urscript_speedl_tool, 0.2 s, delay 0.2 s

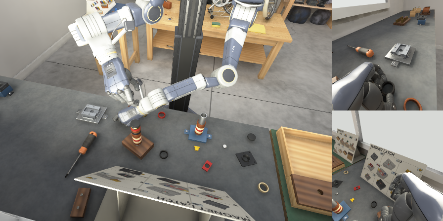R -67 420 413, 51 86 5, 9 0 -100, 26, tips 16 19 107, 16 75 108, 6 43 74, -10 41 66, -21 39 59. L -168 698 552, -28 86 43, 84 0 55, 18, tips 17 -23 107, 18 -69 108, 6 -43 67, -10 -40 59, -21 -40 54. Base. Camera 703, 4 76 65, 100 -5 0

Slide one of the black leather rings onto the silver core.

speedl(in_tool([0.000, 0.000, 0.000, 0.00, 0.00, 0.00]), a=5) # right
rq_move(186) # right
set_thumb([0.000, 0.000, 0.000]) # right
set_index([0.000, 0.000, 0.000]) # right
set_middle([0.000, 0.000, 0.000]) # right
set_ring([0.000, 0.000, 0.000]) # right
set_little([0.000, 0.000, 0.000]) # right
speedl(in_tool([0.000, 0.070, -0.147, 0.00, 0.00, 0.00]), a=5) # left
rq_move(246) # left
set_thumb([0.000, 0.000, 0.000]) # left
set_index([0.000, 0.000, 0.000]) # left
set_middle([0.000, -0.005, -0.002]) # left
set_ring([0.000, 0.000, 0.000]) # left
set_little([0.000, 0.000, 0.000]) # left
set_base([0.000, 0.000, 0.00])
